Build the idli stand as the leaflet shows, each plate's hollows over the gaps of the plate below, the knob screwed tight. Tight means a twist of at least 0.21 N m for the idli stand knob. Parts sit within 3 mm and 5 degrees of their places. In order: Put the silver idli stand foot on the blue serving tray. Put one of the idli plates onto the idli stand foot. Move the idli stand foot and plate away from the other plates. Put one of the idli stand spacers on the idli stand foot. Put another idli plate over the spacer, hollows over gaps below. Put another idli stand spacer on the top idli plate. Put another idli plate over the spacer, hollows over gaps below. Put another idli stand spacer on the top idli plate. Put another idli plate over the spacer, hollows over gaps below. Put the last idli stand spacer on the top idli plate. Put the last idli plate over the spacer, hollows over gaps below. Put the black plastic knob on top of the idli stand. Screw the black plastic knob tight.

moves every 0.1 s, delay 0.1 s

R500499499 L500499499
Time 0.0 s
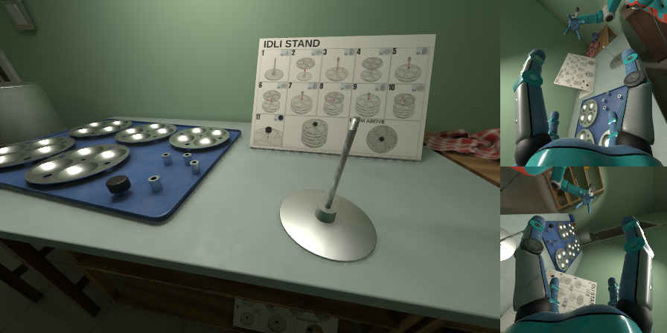C530 R563465308401514498493459591126t500427623i572500623m500572623r428500623e623504255 L416477294598510518517510402126t500573623i573500623m500427623r427500623e374525236 E510531

R500496499 L500496499e504501504
R500489499e497493501 L500489499e510498511
R500480499e495485502 L500481499e513492515
R500474499e495480503 L500475499e511486515
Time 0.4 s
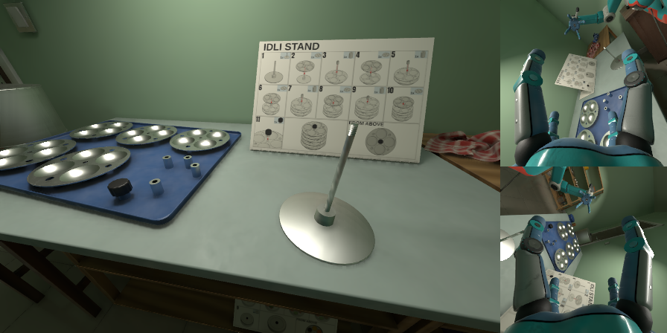C530 R563464308401514498493459591126t500427623i572500623m500572623r428500623e622505255 L416477294598509518517510402126t500573623i573500623m500427623r427500623e376528239 E510531

R499473499e496478503 L500473499e509483514
R500476499e497479501 L500475500e508482511
R500478500e497480500 L500477500e508482509
R500481500e497482500 L500481499e509484507
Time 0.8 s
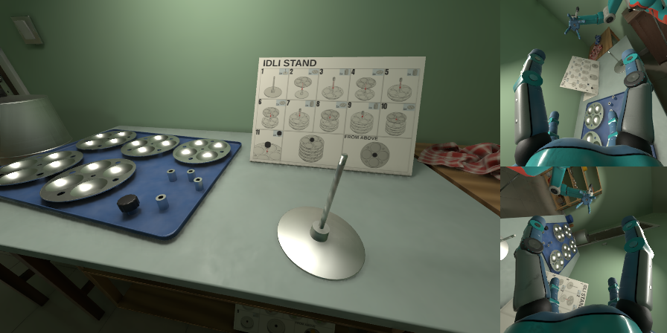C530 R563463308401514498493459591126t500427623i572500623m500572623r428500623e621505256 L416476294598509518517510402126t500573623i573500623m500427623r427500623e380530245 E510531

R500487499e497487499 L500487500e510489505
R500495499 L500495500e508496503
Le503500502
hold
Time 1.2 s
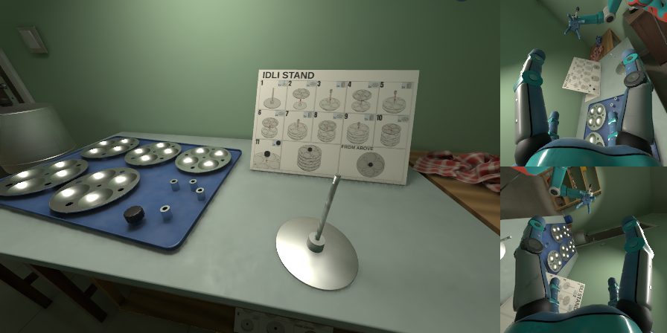C530 R563465308401514498493459591126t500427623i572500623m500572623r428500623e620506256 L416478294598509518517510402126t500573623i573500623m500427623r427500623e384532247 E510531

hold
hold
hold
L502499500
L506499503499501500500
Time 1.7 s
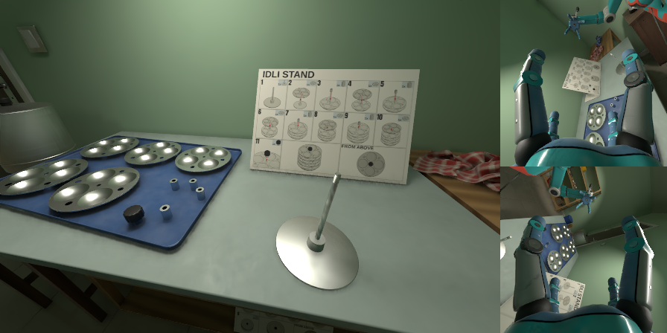C530 R563465308401514498493459591126t500427623i572500623m500572623r428500623e620505256 L416478294598509518517510402126t500573623i573500623m500427623r427500623e383532248 E510531

L511498506498503500500
L515498509497504500500e506499515
L520498511497505501500e509499518
L526497513496506501500e510497521
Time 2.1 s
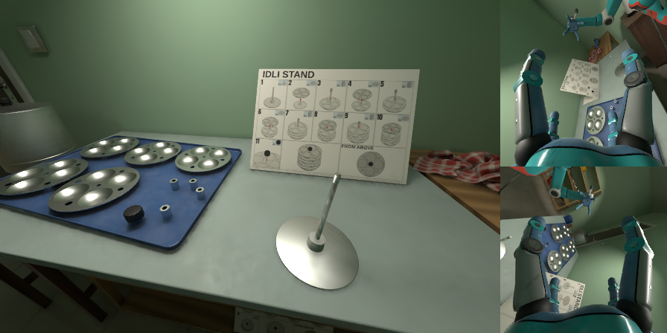C530 R563465308401514498493459591126t500427623i572500623m500572623r428500623e620505256 L421478297599510514513508401126t500573623i573500623m500427623r427500623e385531251 E510531

L531496514495506502500e511496523
L537496514495507503500e513495526
L542495513495508504500e515493529
L547495512495509505500e517491531
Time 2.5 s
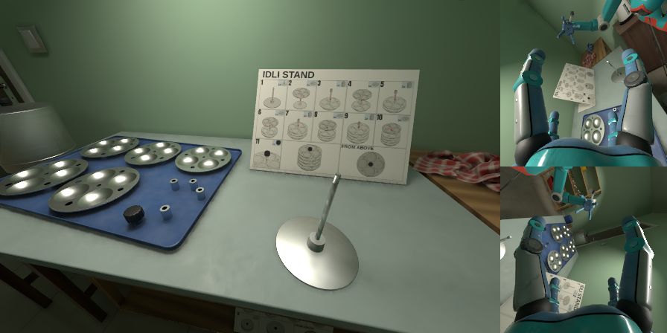C530 R563465308401514498493459591126t500427623i572500623m500572623r428500623e620506256 L434477303599514503503501400126t500573623i573500623m500427623r427500623e390530261 E510531

L551494509495509506500e519489532
L555494505495509508500e520486533
L558494501496509510500e522483533
L560495498497508512500
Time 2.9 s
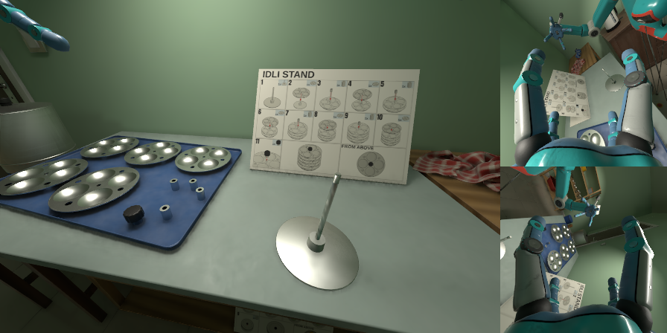C530 R563465308401514498493459591126t500427623i572500623m500572623r428500623e620505256 L456475307597522488489492401126t500573623i573500623m500427623r427500623e398524276 E510531

R500499499 L561497493499507513500
L560500488500507514500
L559502484501506515500e526473529
L557505482503505516500e525469527
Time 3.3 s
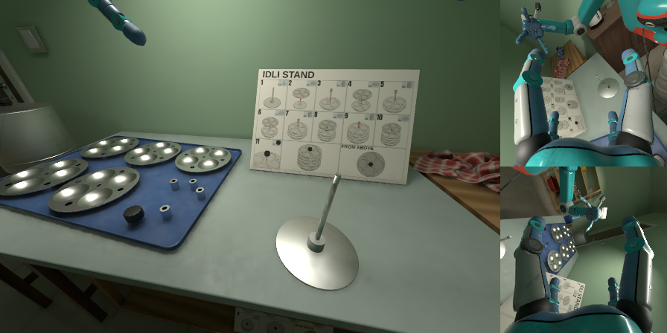C530 R563465308401514498493459591126t500427623i572500623m500572623r428500623e620506256 L483476304588540475479486403126t500573623i573500623m500427623r427500623e409515290 E510531

L553509480505504517500e526468524
L548512478506503517500e527467521
L542516478508502517500e525467518
L537519480509501516500e524467515
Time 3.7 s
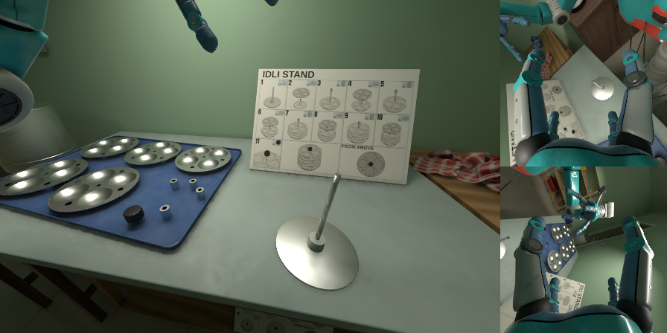C530 R563465308401514498493459591126t500427623i572500623m500572623r428500623e620505256 L506480296573563473476486404126t500573623i573500623m500427623r427500623e421501301 E510531

L532521482510500516500e524467512
L526522485511499515500e523468509
L521522488512498513500e520468507
L516521492512498512500e518470505
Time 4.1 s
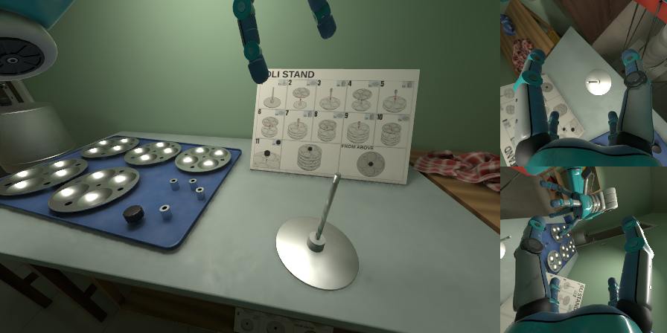C530 R563465308401514498493459591126t500427623i572500623m500572623r428500623e620505256 L520490289555582483479495402126t500573623i573500623m500427623r427500623e431486306 E510531

L511520495512498511500e516471503
L508519498512497510500e516474501
L505517500511497509500e515476500
L503515502510498507500e510480500
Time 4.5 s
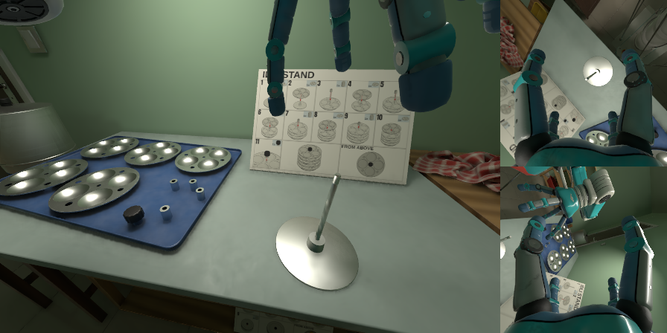C530 R563465308401514498493459591126t500427623i572500623m500572623r428500623e620506256 L525501288540591501482509402126t500573623i573500623m500427623r427500623e439474307 E510531

L502512503509498506500e510482499
L501509503507499505500e508485499
L500506502506499504500e506489499
L499504502505499502500e504493499
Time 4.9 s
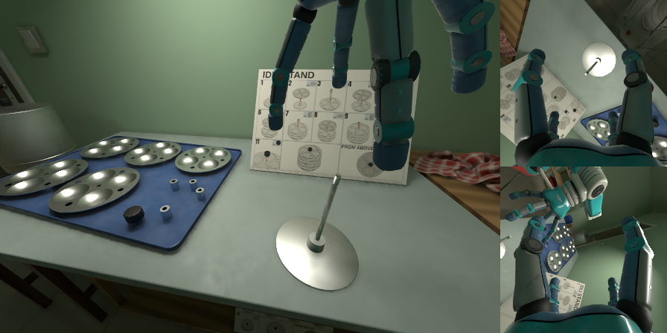C530 R563465308401514498493459591126t500427623i572500623m500572623r428500623e620506256 L526506289531594514483520404126t500573623i573500623m500427623r427500623e443466307 E510531

L499502501503499501500e503495499
hold
L500499499
hold
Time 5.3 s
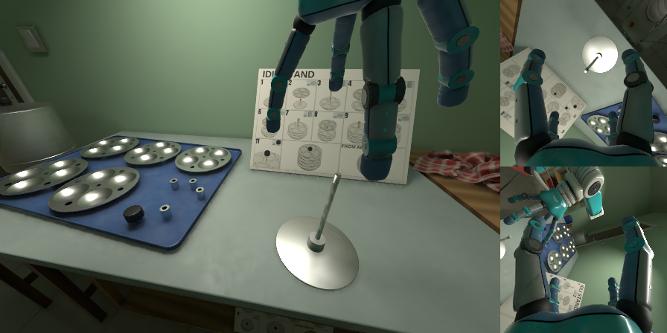C530 R563465308401514498493459591126t500427623i572500623m500572623r428500623e620505256 L526508290529594519484524404126t500573623i573500623m500427623r427500623e445463307 E510531

hold
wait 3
L499498498
hold
L500498499
